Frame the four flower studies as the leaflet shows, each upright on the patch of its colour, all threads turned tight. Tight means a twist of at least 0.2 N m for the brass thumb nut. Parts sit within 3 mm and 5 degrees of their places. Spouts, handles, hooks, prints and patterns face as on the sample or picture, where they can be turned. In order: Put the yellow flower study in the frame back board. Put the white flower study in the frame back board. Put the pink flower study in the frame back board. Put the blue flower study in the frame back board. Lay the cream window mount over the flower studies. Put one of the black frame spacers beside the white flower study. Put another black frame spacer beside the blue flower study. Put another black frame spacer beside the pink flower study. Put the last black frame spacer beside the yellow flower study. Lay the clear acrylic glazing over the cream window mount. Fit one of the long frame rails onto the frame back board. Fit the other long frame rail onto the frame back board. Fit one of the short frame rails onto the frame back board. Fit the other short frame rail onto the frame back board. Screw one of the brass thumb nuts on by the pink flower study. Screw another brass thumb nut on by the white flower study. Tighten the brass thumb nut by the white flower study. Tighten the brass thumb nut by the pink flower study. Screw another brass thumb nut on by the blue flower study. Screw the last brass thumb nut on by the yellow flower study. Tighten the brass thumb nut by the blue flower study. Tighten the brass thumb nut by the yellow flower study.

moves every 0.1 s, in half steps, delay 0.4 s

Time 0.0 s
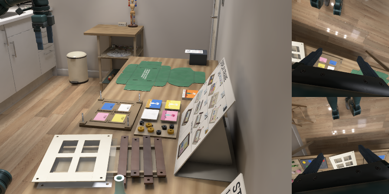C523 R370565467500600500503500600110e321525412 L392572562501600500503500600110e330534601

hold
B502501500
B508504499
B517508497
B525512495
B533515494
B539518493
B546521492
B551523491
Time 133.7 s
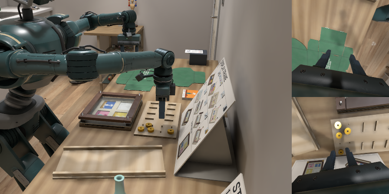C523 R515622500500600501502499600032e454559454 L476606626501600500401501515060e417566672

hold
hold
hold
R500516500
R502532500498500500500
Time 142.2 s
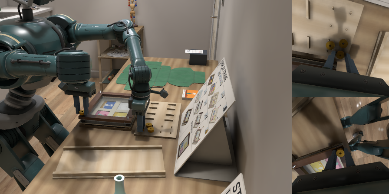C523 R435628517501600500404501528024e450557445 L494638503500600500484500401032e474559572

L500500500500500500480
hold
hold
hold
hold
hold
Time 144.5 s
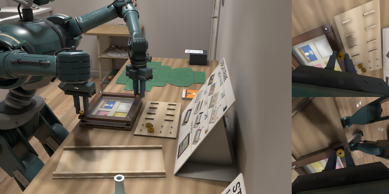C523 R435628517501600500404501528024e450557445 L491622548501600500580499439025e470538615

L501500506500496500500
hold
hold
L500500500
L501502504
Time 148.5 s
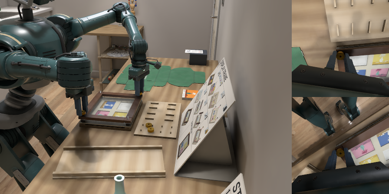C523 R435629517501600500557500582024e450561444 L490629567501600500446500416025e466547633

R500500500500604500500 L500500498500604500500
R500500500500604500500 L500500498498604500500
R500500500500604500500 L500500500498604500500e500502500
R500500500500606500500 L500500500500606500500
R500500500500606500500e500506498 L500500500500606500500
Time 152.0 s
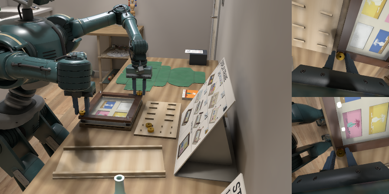C523 R435629517501600500600499508031e450562444 L490629567500600500400500490031e466549634

R500500500500390500500 L500500500500390500500
R500500500498390500500 L500500500502390500500
R500500500498390500500 L500500500502390500500e499486494
R500500500500390500500 L500500500500390500500
R500500500500390500500 L500500500500390500500
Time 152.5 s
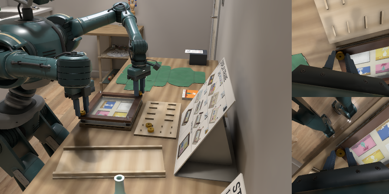C523 R435629517501600500552500585031e450560444 L490629567500600500449500414031e466547633

R502498500500390500500e499488504 L500500500500390500500
R502500500500388500500 L500500500500388500500e499486494
R500500500500390500500 L500500500500390500500
R498500500498390500500 L500500498500390500500
R500500500498396500500 L500500500502396500500
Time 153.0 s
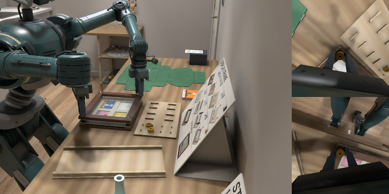C523 R435629517501600500453501588031e450559445 L490629567500600500548500412031e466546632

R500500500500436500500 L500500502502436500500
R500500498500478500500 L500500500500478500500
hold
hold
R500500500500546500489 L500500500500546500489e500498498
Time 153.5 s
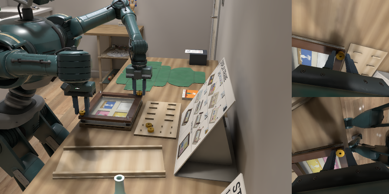C523 R435629517501600499400501500031e450557445 L490629567500600500600500501031e466542631

R500500500500592500500 L500500500500592500500
R500500502500610500500e502502498 L500500500500610500500
R500500502502612500500 L500500500500612500500
R500500502502610500500 L500500500500610500494
R500500500500610500494e500504498 L500500500500612500500
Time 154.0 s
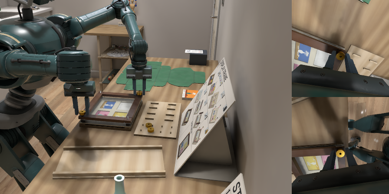C523 R435629516501600499400501509030e450557445 L490629567500600500600500492025e466542631

R500500500500610500500 L500500500500610500500
R502500500500612500500 L500500500500610502500e501508504
R502500500500612500500 L500500500500610502500
R502500500500612498500 L500500500500612500500e500504502
R502500500500610498500 L500500498498610500500
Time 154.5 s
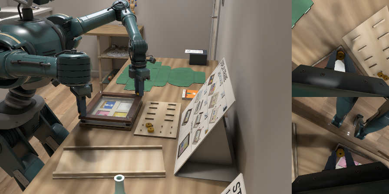C523 R435629517500600500457501590025e450559445 L490629567501600500544500410025e466546632

R502500500500610500500e499504496 L500500498498610500500
R502500500500610500500 L500500498500612500500
R502500498500612498500 L500500498500612500500
R500500498500612498500 L500500498498612500500e500502500
R500500498500610500500 L500500498498612500500
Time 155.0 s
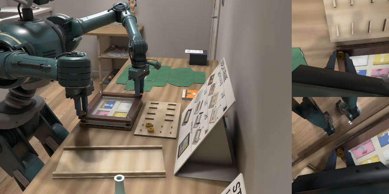C523 R435629517501600500556500583025e450561445 L490629567500600500445500417025e466548633

R500500498500610500500e500500498 L500500498500610502500
R500500498500612500500 L500500498500610502500
R500500498500610500500 L500500498500610500500
R500500498500612500500 L500500498500612500500
R500500498500610500500 L500500498498610500500e498502502
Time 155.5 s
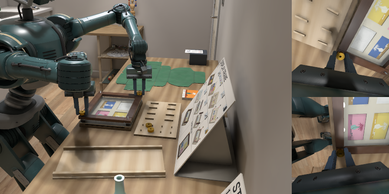C523 R435629517501600500600499493025e450563444 L490629567501600500400501506025e466550634

R500500500500610500500e500504502 L500500498498610502500
R498500500500610500500 L500500498500610500500
R498500500500612500500 L500500498500612500500
R498500500500612500500 L500500498500612500500
R498500500500610500500e500510502 L500500500500612500500
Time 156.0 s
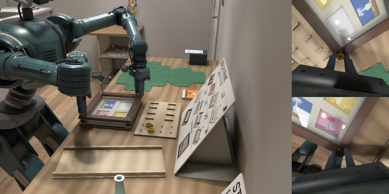C523 R435629517501600500544500410025e450566443 L490629567501600500455500589025e466551635

R498500500500610500500 L500500500500612500500
R498500500500602500500e500508500 L500500500500602500500
R498500500502566502500 L500500500500564500500
L500500500500522500500
R500500500500504500500
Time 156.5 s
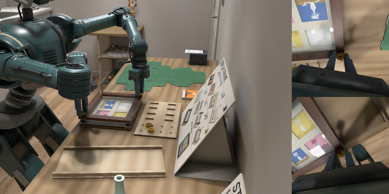C523 R435629517501600499437500422025e450568444 L490629567500600500563499578025e467553635

hold
hold
R500500500500452500510 L500500500500454500510
R500500500500406500506 L500500500500408500506e499494496
R500500500500390500500e503482504 L500500500500390500500
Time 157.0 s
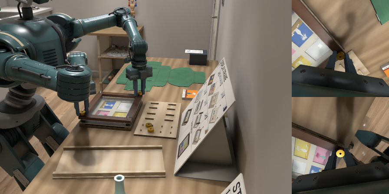C523 R435629517501600500412501453025e449569443 L490629567501600500588499548025e467554635

R498500500500390500500 L500498500500390500500
R500500500500390500500 L500498500500390500500
R500500500500388500500 L500500500500390500500e500492498
R502500500500390500500 L500502500500390500500
R500500500500390500500 L500500500500390500500
